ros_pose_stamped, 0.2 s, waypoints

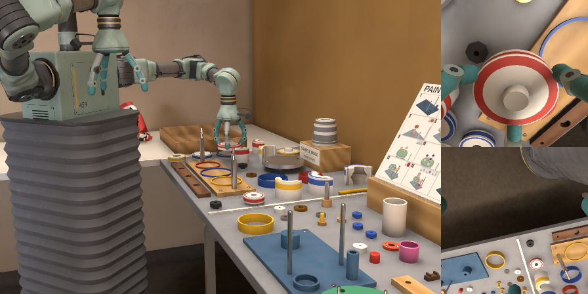R 340 -169 371, 0 0 -100, 0 100 0, 142, tips 0 -82 147, 71 41 147, -71 41 147. L 381 420 109, 0 0 -100, 34 -94 0, 81, tips 0 50 146, 42 -24 146, -41 -24 146. Base. Camera 1175 -1142 473, -46 86 -21, 88 47 -2
right_pose: {position: {x: 0.3401, y: -0.1685, z: 0.3705}, orientation: {x: 0.000, y: -1.000, z: 0.001, w: 0.000}}
right_gripper: {position: 0.1421}
right_thumb: {thumb_x: 0.0000, thumb_y: -0.0818, thumb_z: 0.1467}
right_index: {index_x: 0.0707, index_y: 0.0408, index_z: 0.1467}
right_middle: {middle_x: -0.0707, middle_y: 0.0408, middle_z: 0.1467}
left_pose: {position: {x: 0.3810, y: 0.4201, z: 0.1091}, orientation: {x: 0.985, y: 0.170, z: -0.001, w: 0.002}}
left_gripper: {position: 0.0811}
left_thumb: {thumb_x: 0.0000, thumb_y: 0.0504, thumb_z: 0.1465}
left_index: {index_x: 0.0416, index_y: -0.0242, index_z: 0.1464}
left_middle: {middle_x: -0.0408, middle_y: -0.0236, middle_z: 0.1464}
base: {forward: 0.0000, left: 0.0000, turn_left: 0.000}

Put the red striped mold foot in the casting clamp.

right_pose: {position: {x: 0.3413, y: -0.1697, z: 0.3700}, orientation: {x: 0.000, y: -1.000, z: 0.000, w: 0.001}}
right_index: {index_x: 0.0707, index_y: 0.0408, index_z: 0.1468}
left_pose: {position: {x: 0.3818, y: 0.4189, z: 0.1096}, orientation: {x: 0.985, y: 0.170, z: -0.001, w: 0.000}}
left_gripper: {position: 0.0662}
left_thumb: {thumb_x: 0.0000, thumb_y: 0.0335, thumb_z: 0.1436}
left_index: {index_x: 0.0204, index_y: -0.0106, index_z: 0.1414}
left_middle: {middle_x: -0.0194, middle_y: -0.0112, middle_z: 0.1416}
base: {forward: -0.0163, left: 0.0113, turn_left: 0.007}
